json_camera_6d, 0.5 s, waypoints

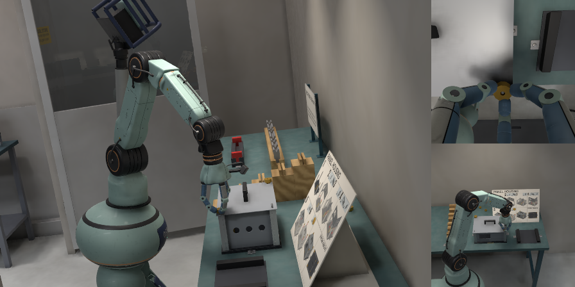R 14 200 1771, 14 96 25, -55 28 -79, 18, tips 0 -18 146, 12 12 146, -13 10 146. Base. Camera 1636, -13 -96 -24
{"arm": {"position": [0.014, 0.200, 1.771], "rotation": [0.825, 0.028, -0.564, -0.548, 0.281, -0.788], "gripper": 0.018, "thumb": [0.000, -0.018, 0.146], "index": [0.012, 0.012, 0.146], "middle": [-0.013, 0.010, 0.146]}, "base": [0.000, 0.000, 0.000]}

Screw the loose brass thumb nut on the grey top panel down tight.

{"arm": {"position": [0.013, 0.200, 1.771], "rotation": [0.760, 0.059, -0.648, -0.636, 0.276, -0.721], "gripper": 0.003, "thumb": [0.000, -0.001, 0.138], "index": [-0.008, 0.001, 0.134], "middle": [-0.001, -0.012, 0.134]}, "base": [0.000, 0.000, 0.000]}
